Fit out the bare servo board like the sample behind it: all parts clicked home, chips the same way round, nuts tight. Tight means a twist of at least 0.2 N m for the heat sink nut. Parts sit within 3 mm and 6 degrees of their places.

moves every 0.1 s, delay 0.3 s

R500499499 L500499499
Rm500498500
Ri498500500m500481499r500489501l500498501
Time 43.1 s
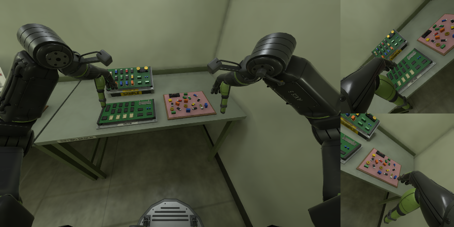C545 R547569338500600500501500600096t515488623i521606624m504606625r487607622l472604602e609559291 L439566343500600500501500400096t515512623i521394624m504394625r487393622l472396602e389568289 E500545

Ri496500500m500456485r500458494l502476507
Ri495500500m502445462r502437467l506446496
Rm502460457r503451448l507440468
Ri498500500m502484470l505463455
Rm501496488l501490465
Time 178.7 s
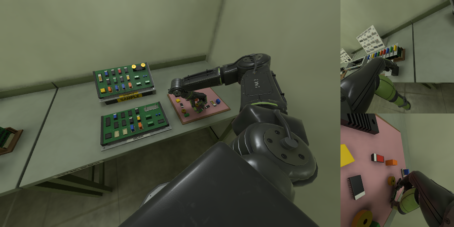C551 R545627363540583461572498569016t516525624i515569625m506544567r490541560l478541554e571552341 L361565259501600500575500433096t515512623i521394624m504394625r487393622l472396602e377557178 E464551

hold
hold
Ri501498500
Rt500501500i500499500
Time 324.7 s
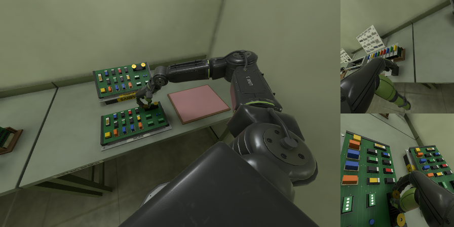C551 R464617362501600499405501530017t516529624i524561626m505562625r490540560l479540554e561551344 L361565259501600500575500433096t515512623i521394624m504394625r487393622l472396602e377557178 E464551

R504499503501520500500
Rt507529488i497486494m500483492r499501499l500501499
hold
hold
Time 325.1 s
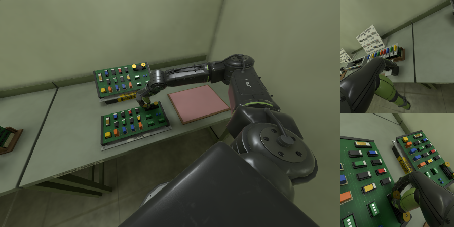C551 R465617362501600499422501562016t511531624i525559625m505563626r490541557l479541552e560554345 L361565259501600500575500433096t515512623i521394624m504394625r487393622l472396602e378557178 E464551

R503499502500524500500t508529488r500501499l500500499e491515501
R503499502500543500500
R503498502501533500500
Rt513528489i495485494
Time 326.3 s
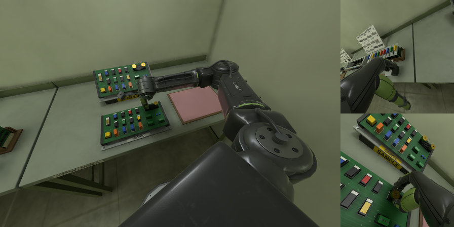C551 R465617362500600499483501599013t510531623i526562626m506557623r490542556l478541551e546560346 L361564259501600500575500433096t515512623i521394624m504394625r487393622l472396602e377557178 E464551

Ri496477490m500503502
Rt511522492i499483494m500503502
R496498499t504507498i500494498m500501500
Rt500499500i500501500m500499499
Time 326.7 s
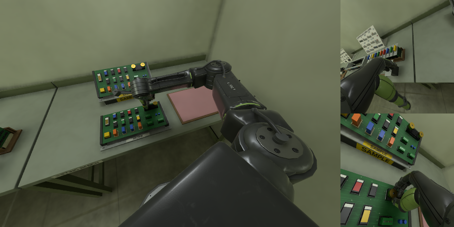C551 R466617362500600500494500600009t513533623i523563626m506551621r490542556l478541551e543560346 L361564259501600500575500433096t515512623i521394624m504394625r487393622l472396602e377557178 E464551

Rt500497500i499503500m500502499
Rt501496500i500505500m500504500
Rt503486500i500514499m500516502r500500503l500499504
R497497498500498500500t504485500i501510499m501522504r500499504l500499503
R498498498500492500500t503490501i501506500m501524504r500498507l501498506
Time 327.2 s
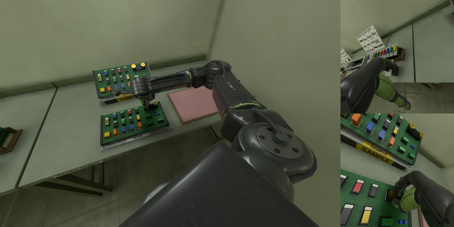C551 R466617362500600499495501600014t511529623i523565626m505552620r490542556l478541551e543560346 L361564259501600500575500433096t515512623i521394624m504394625r487393622l472396602e377557178 E464551

R500499498500484500500t501499500m501510502l501500503
R502499499499472500500m500501501r500500503l500500503
R502499499499463500500t500503500i500499500r500500502l500500502
R501498499500458501500r500500502e531493496
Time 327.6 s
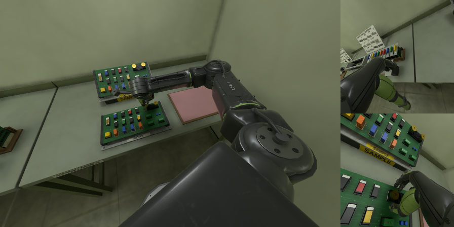C551 R465616362501600500482500598047t515516624i524576626m506578625r490540563l478540557e546560346 L361564259501600500575500433096t515512623i521394624m504394625r487393622l472396602e378557178 E464551

R500499499500455501500
R500498500499456501500r500500501l501500501
R500499500499459501500e511490498
R500498500500468501500
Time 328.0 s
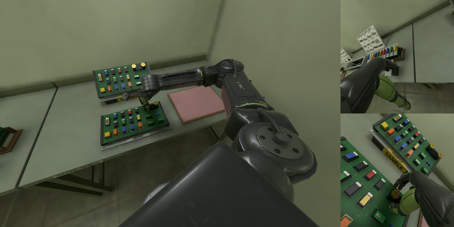C551 R465616362502600500429501570042t515518624i524575626m506575625r490541565l478540558e558557345 L361564259501600500575500433096t515512623i521394624m504394625r487393622l472396602e377557178 E464551

R500497500500478502500
R501499499500489501500
R501499500
hold
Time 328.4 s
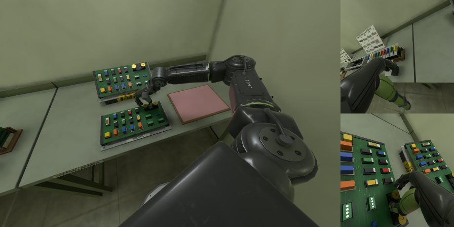C551 R464616362502600500405501531042t515518624i524575626m506575625r490541566l479540559e561555344 L361564259501600500575500433096t515512623i521394624m504394625r487393622l472396602e377557178 E464551

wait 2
R501499499
hold
R501499499
hold
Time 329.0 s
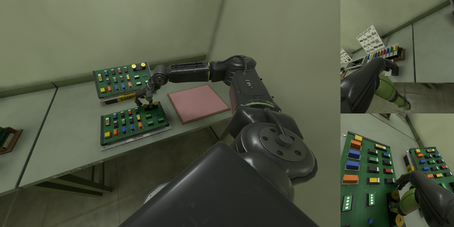C551 R464616362501600500403501526042t515518624i524575626m506575625r490541566l479540559e561555344 L361564259501600500575500433096t515512623i521394624m504394625r487393622l472396602e377557178 E464551

hold
R501500500499499500500
R501502500t500504500i500494499m500496500
R501501500i500494499
Rt500504500i500495500m500496500
Rt500504500i500497500m500496500
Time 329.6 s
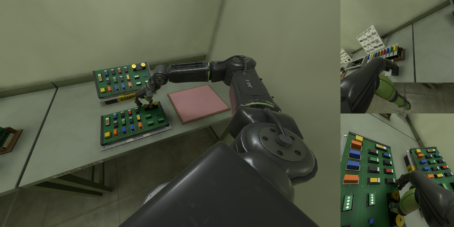C551 R464617362501600499403501525040t515519624i524574625m506574625r490541566l479540559e561555344 L361564259501600500575500433096t515512623i521394624m504394625r487393622l472396602e377557178 E464551

Ri500497500m500496500
Rt500504500i500496500m500496500
Rt500504500i500496500m500496500
Rt500504500i500496500m500496500
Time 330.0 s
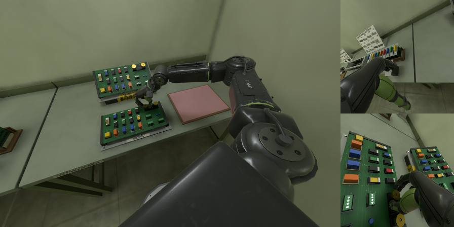C551 R464617362501600499403501525029t515524624i524568625m506569625r490541566l479540559e561555344 L361564259501600500575500433096t515512623i521394624m504394625r487393622l472396602e377557178 E464551

Rt500504500i500496500m500496500
Rt500499500i500496500m500496500
Rt500505499i500499500m500498500
Rt501517495i499494498m500493497r500500498l500500498
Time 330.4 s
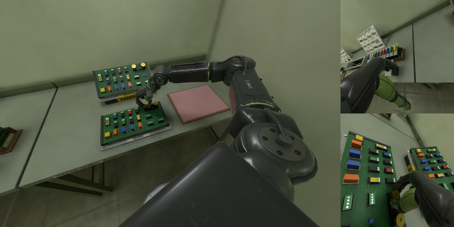C551 R464617362501600499403501525021t515527624i524563625m506563626r490541566l479540559e561555344 L361564259501600500575500433096t515512623i521394624m504394625r487393622l472396602e377557178 E464551

Rt503529490i498489496m500489495r500500497
Rt503531488i498487495m499487494l500500497
Ri497485494m499486493r500500497
R501499500500501500500m499485493r500500497l501501498
R501499500500502500500l501501498
R501499500500504500500t501526490i499487496m500487495r500500497l500501498
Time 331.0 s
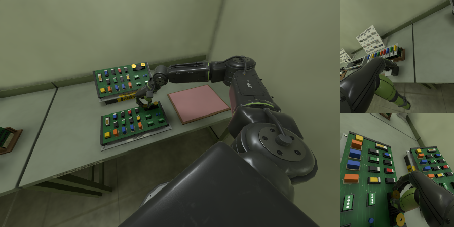C551 R464617362501600499403501525017t517530624i523562625m506563625r490540562l479540556e561555344 L361564259501600500575500433096t515512623i521394624m504394625r487393622l472396602e377557178 E464551

R501499500501508500500t501529488i499486495m500486494l500500498
R502499500500521500500t500526490i498488496m500487494r500501497l500500498e501509499
R502499501500533500500t500520493i498491497m500489496l500501498e498518499
R502499502501527500500m499488495r500501498
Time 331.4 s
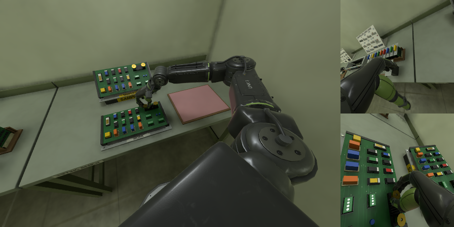C551 R464617362501600500405501532017t516530624i524561625m506563625r490541559l479541554e561555344 L361564259501600500575500433096t515512623i521394624m504394625r487393622l472396602e377557178 E464551

R502499502501512500500t505522492i498491497m499486494r500501499l500501499
Rt507526491i498490497m498484493
Rt509529489i498489496m499482492r499501499
R503499502500502499500
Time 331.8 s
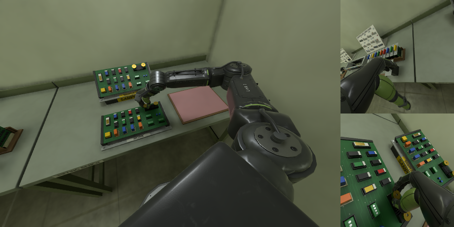C551 R464617362500600499421501562017t511530624i524559624m507565626r490542557l478542552e561561344 L361565259501600500575500433096t515512623i521394624m504394625r487393622l472396602e378557178 E464551

R503499502500517499500e491509501
R503499502500538499500t509529489
R504499502500536500500
R504499503500518500500t512529488i497491496m497479490
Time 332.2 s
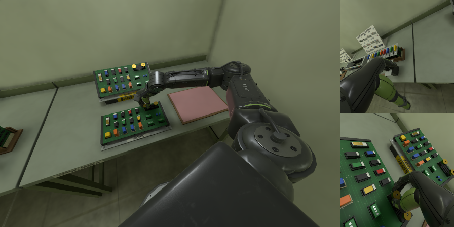C551 R464616361500600499433501575016t510531624i525558624m508565626r490542556l478542551e559561344 L361564259501600500575500433096t515512623i521394624m504394625r487393622l472396602e377557178 E464551

Rt514529488
hold
R504499502500502499500t516529488
R504499502500518499500
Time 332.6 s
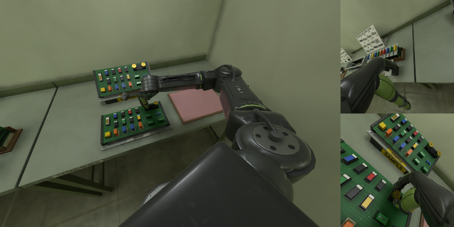C551 R464616361499600499453501588015t508531623i525558624m508565626r490542556l478542551e554564345 L361564259501600500575500433096t515512623i521394624m504394625r487393622l472396602e378557179 E464551

R504499502500539499500t517529488i496489496
R504499502500536498500
R504499501500518498500t519529487
Rt518530487i496485494m497483492
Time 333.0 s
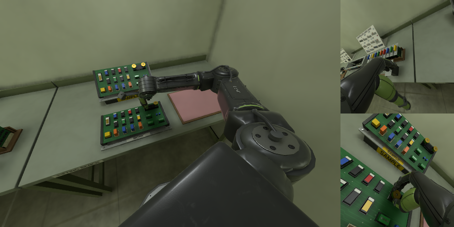C551 R464616361499600499478501598016t509531623i525559624m508565626r490542556l478542551e548566345 L361564259501600500575500433096t515512623i521394624m504394625r487393622l472396602e377557178 E464551

hold
R499499499500501500500t516530487i496482493m499489495
R499499499500517500500
R499499499500539500500t517530487m500491496e464504498
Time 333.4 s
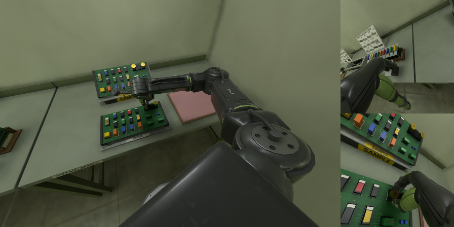C551 R465616362500600499493501600015t512531624i524564626m505558623r490542556l478542551e543567345 L361564259501600500575500433096t515512623i521394624m504394625r487393622l472396602e377557178 E464551

R497499499500536500500
R495499500500517500500i497480492m500497498
Rm501501500
R497499501
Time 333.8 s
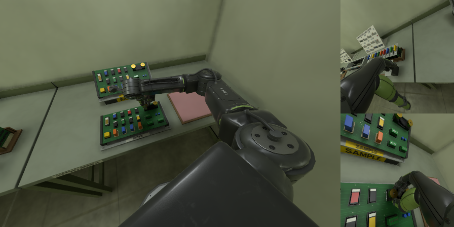C551 R465617362500600499534501594012t515531624i524564626m505553621r490542556l478542551e534568345 L361564259500600500575500433096t515512623i521394624m504394625r487393622l472396602e377557179 E464551

Rt511526490i497481493
Rt505512496i498491497m500499500e497494501
R496498501t500499500i499500500m499500500
Rt500497500i499502500m500502500e497492501
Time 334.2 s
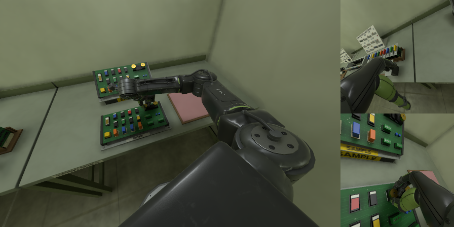C551 R465617362500600499535501594013t516531624i525564626m506554621r490542556l478542551e533569345 L361564259500600500575500433096t515512623i521394624m504394625r487393622l472396602e377557178 E464551

R496499501t501496500i500504500m500505500
Rt501488500i500512499m501516502r500498502l500499501
R497498501t500487500i500510499m501520503r500498506l501498505e498495501
R499494500500493500500t499492500i500506500m502521503l500499503
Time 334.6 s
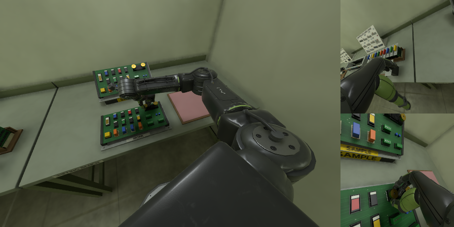C551 R465617362500600499536501593018t515528624i524567626m505556621r490542556l478542551e532566345 L361564259501600500575500433096t515512623i521394624m504394625r487393622l472396602e377557178 E464551

R503489500500484500500t499498500m501508502l501499505
R509489501500473500500t500501500i500499500m500500501r500500502l501499504
R514494503499462501500r500500502
R515497505499457501500m500498500r500500502l500500502
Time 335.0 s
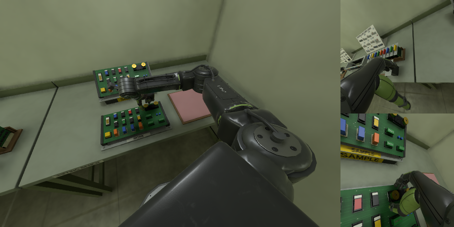C551 R466614362500600499519501598045t515517624i524576625m506578625r490540562l478540556e536563346 L361564259501600500575499433096t515512623i521394624m504394625r487393622l472396602e378557178 E464551

R514498505500456501500r500500502l500500501
R514499504500455501500r500500502
R514500504500455501500
R513500504499457501500
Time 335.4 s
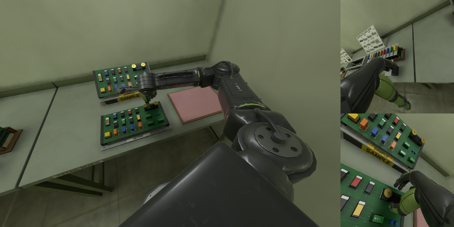C551 R471613364501600499457501590042t515518624i524575625m506575625r490540565l478539559e556560345 L361564259501600500575500433096t515512623i521394624m504394625r487393622l472396602e377557178 E464551

R513500504499460501500
R511501504500465501500
R508505503500472501500
R505507502500481501500
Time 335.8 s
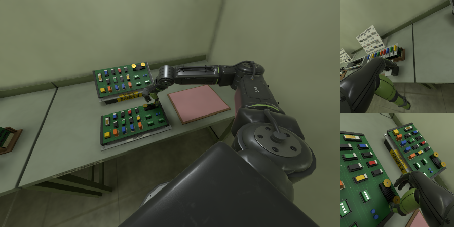C551 R476613366502600499412502547042t515518624i524575625m506575625r490540566l479539559e571559340 L361564259501600500575500433096t515512623i521394624m504394625r487393622l472396602e377557178 E464551

R503504501500491501500e500499500
hold
hold
R501499499500500500500
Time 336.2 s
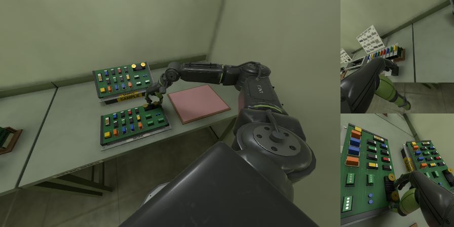C551 R478616367501600500403501525042t515518624i524575625m506575625r490540566l479539559e573559339 L361564259501600500575500433096t515512623i521394624m504394625r487393622l472396602e377557178 E464551

hold
R501500500
R502502500
R502503500t500504500i500496500m500495500
hold
Rt500504500i500496500m500495500
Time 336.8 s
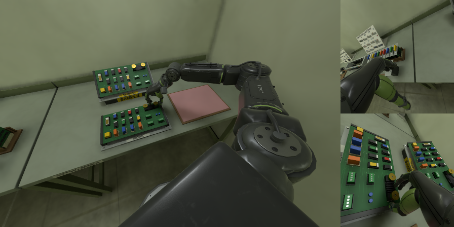C551 R478616367501600500403501525042t515518624i524575625m506575625r490540566l479539559e573559339 L361564259501600500575500433096t515512623i521394624m504394625r487393622l472396602e377557178 E464551

Rt500504500i500496500m500495500
Ri500496500m500495500
Rt499503500i500496500m500495500
Rt499503500i500496500m500495500
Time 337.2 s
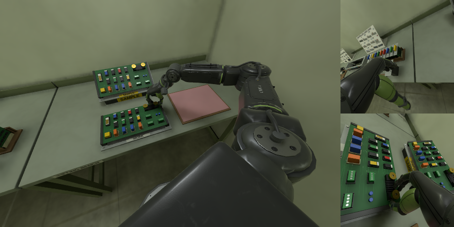C551 R479617367501600500403501525034t516522624i524571625m506570625r490540566l479539559e573559339 L361564259501600500575500433096t515512623i521394624m504394625r487393622l472396602e377557178 E464551

Rt500504500i500496500m500495500
Rt500504500i500496500m500500499
Rt500504500i500496500m500501499
Rt500502500i499499500m500498500
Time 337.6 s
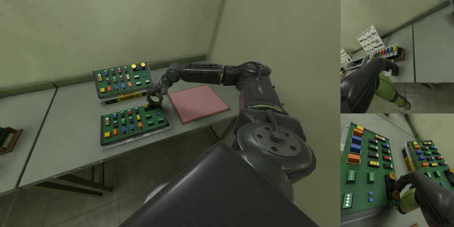C551 R479617367501600500403501525024t515526624i524566625m506564625r490540566l479539559e573559339 L361564259501600500575500433096t515512623i521394624m504394625r487393622l472396602e377557178 E464551

Rt501513497i498494498m500492498r500500498l500500499
Rt502521493i498490496m499488496r500500497l501500497
Ri499489496
Rt502521493i499488496m499488495r500500497l501501497
R501499499500501500500i498489497r500500497
R501499499500502500500l500500498
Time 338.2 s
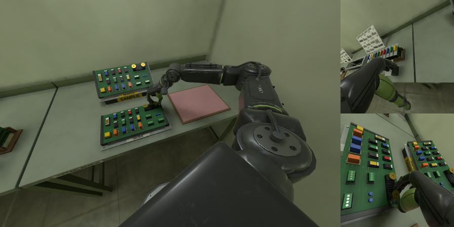C551 R479617367501600500403501525018t515530624i524563625m506562625r490540563l479539557e573559339 L361564259501600500575500433096t515512623i521394624m504394625r487393622l472396602e377557178 E464551

R501499500500505500500t503520493r500501497l500500498
R501499500500512500500
R502499499500524499500r500501497l500501498e502510498
R502499500500532499500
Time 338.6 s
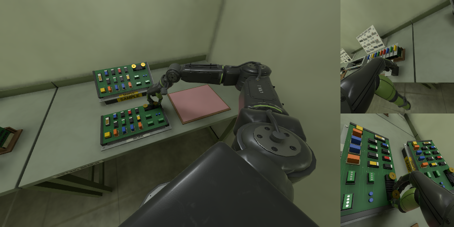C551 R479617367501600500404501528018t514530624i524563625m505562625r490540560l479540555e574559339 L361564259501600500575500433096t515512623i521394624m504394625r487393622l472396602e377557178 E464551

R502499500500524500500t503523492i498487496m500487495r500501498l500501498
Rt504526490i498485495m500486494
R501499500t504527489i497484494m500485493r500501499l500501499
Rt505528489r500502499
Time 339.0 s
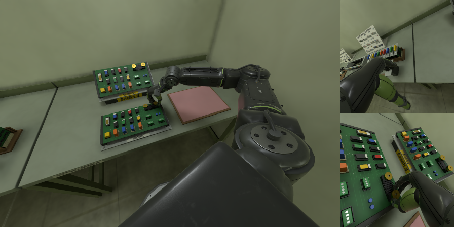C551 R479617367501600499419501559017t514530624i524563625m505562625r490541557l478541552e574562339 L361564259501600500575500433096t515512623i521394624m504394625r487393622l472396602e377557178 E464551

R501499500500502500500e498504500
R501499499500520500500e493517500
R502499499500539499500e483526502
R502499500501533500500
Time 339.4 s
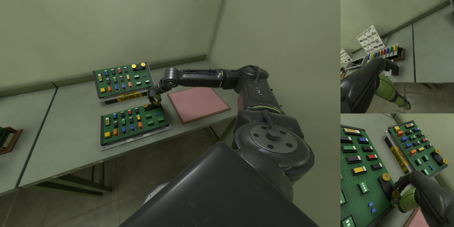C551 R479617367501600499422501562017t514530624i524563625m506562625r490543556l478542551e573563339 L361564259501600500575500433096t515512623i521394624m504394625r487393622l472396602e377557178 E464551

R502499500501515500500
hold
Rt509528489m499484493
R502499500500501500500
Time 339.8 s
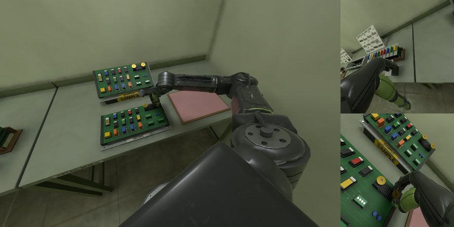C551 R479617367500600499453501588017t511530624i523562625m506562625r490543556l478542551e568570340 L361564259501600500575500433096t515512623i521394624m504394625r487393622l472396602e378557178 E464551

R502499500499518499500
R502499500499539499500
R501499499500534500500
R500499499501515500500t510528488i497484494m501490495
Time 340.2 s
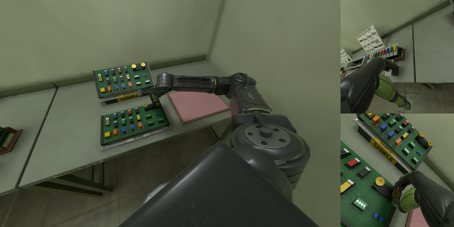C551 R479617367500600499458501591016t512530624i524562625m505561625r490543556l478542551e565571340 L361564259501600500575500433096t515512623i521394624m504394625r487393622l472396602e377557178 E464551

hold
Rt513528489i497484494
hold
hold
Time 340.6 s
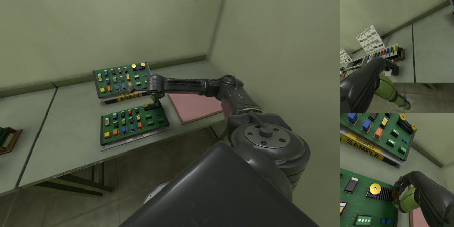C551 R479617367500600499494501600014t510531623i524563625m505558624r490543556l478542551e559574342 L361564259501600500575500433096t515512623i521394624m504394625r487393622l472396602e377557178 E464551

hold
R499499499t514528488m500489494
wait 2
R499499499499524500500t515529488i496483493e476504503
R499498499499543500500
R498498499500532499500
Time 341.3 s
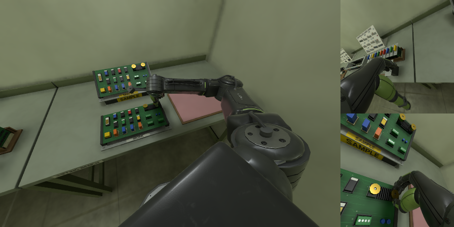C551 R479617367500600499493501600015t511531623i525563625m505559624r490543556l478542551e558574342 L361564259501600500575500433096t515512623i521394624m504394625r487393622l472396602e377557178 E464551

R499499500501513499500
hold
hold
hold
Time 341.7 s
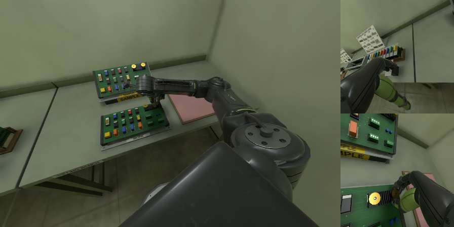C551 R479617367500600499534501594016t515530624i525561624m505561625r490543556l478542551e547576342 L361565259501600500575500433096t515512623i521394624m504394625r487393622l472396602e378557178 E464551

hold
R502499500
R503499501
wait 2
R502499500500520500500e484488505
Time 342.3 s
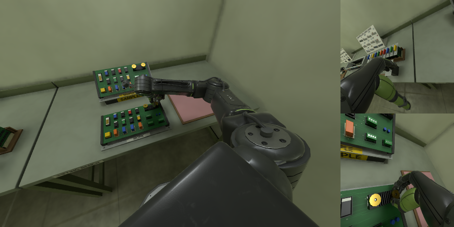C551 R479617367500600499534501594016t516530624i525562625m505561624r490543556l478542551e547576343 L361564259501600500575500433096t515512623i521394624m504394625r487393622l472396602e378557178 E464551

R502500500499539500500e469467510
R501499500500535500500e473467508
R501498501501517500500
R501498502500505500500
hold
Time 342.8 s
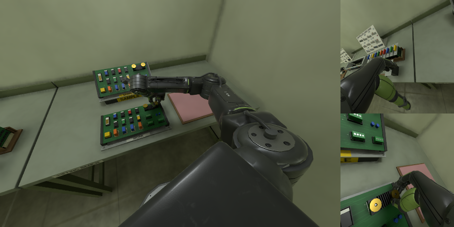C551 R479617367499600499564501577016t513530624i525562625m506561624r490543556l478542551e538567345 L361564259501600500575500433096t515512623i521394624m504394625r487393622l472396602e377557178 E464551

Rt513528489i496484494m500489495
Rt507514496i498492498m500495498e499495501
Rt500499500i500501500m500501500
Rt500498500i500502500m500503500e499493501
